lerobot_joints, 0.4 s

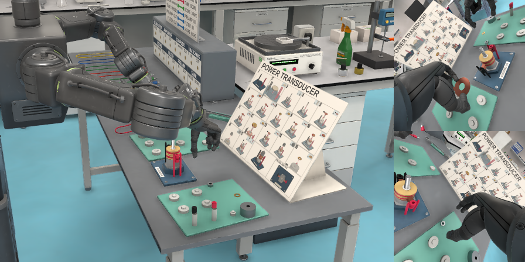R joints 90 59 -108 125 48 -51 56, 472 -158 128, 0 -1 -100, 90 44 0, 54, tips 12 6 105, 20 72 105, 5 73 105, -8 34 55, -18 32 50. L joints 87 48 -106 135 41 -64 72, 411 80 130, -2 1 -100, -88 47 2, 20, tips 14 -16 91, 14 -61 91, 6 -38 54, -9 -34 49, -18 -35 44. Torso joints 783. Base. Camera 9 -1325 753, 32 85 -41, 94 -35 2
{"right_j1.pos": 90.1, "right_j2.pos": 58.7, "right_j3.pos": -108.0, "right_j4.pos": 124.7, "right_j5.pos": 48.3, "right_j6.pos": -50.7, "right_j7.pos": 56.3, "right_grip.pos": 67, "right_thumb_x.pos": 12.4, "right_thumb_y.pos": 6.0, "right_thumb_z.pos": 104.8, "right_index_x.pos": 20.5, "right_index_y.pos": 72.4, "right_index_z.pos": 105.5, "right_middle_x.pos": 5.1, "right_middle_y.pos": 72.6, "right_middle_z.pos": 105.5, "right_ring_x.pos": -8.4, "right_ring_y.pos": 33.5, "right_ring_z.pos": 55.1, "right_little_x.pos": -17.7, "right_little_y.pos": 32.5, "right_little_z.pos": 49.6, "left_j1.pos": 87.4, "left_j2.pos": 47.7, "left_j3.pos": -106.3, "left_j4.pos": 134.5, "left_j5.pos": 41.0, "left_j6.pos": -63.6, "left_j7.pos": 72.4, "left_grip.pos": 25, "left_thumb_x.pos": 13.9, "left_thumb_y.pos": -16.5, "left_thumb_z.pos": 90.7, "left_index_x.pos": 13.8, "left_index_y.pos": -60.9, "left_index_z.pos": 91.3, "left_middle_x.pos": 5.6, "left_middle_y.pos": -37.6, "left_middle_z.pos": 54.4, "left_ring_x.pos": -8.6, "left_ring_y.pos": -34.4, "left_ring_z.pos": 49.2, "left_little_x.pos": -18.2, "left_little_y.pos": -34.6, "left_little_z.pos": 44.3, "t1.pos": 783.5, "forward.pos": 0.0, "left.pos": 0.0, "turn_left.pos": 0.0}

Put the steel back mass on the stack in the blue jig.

{"right_j1.pos": 89.6, "right_j2.pos": 67.9, "right_j3.pos": -112.8, "right_j4.pos": 106.8, "right_j5.pos": 61.8, "right_j6.pos": -34.0, "right_j7.pos": 32.9, "right_grip.pos": 67, "right_thumb_x.pos": 12.5, "right_thumb_y.pos": 5.9, "right_thumb_z.pos": 104.8, "right_index_x.pos": 20.4, "right_index_y.pos": 72.5, "right_index_z.pos": 105.4, "right_middle_x.pos": 5.0, "right_middle_y.pos": 72.4, "right_middle_z.pos": 105.5, "right_ring_x.pos": -8.4, "right_ring_y.pos": 33.5, "right_ring_z.pos": 55.0, "right_little_x.pos": -17.5, "right_little_y.pos": 32.6, "right_little_z.pos": 49.2, "left_j1.pos": 101.1, "left_j2.pos": 16.5, "left_j3.pos": -117.0, "left_j4.pos": 124.9, "left_j5.pos": 51.1, "left_j6.pos": -80.3, "left_j7.pos": 120.7, "left_grip.pos": 6, "left_thumb_x.pos": 14.1, "left_thumb_y.pos": -19.4, "left_thumb_z.pos": 89.6, "left_index_x.pos": 14.8, "left_index_y.pos": -57.0, "left_index_z.pos": 90.3, "left_middle_x.pos": 5.6, "left_middle_y.pos": -37.1, "left_middle_z.pos": 54.7, "left_ring_x.pos": -8.6, "left_ring_y.pos": -35.4, "left_ring_z.pos": 48.2, "left_little_x.pos": -17.8, "left_little_y.pos": -33.9, "left_little_z.pos": 44.8, "t1.pos": 784.1, "forward.pos": 0.0, "left.pos": 0.0, "turn_left.pos": 0.0}
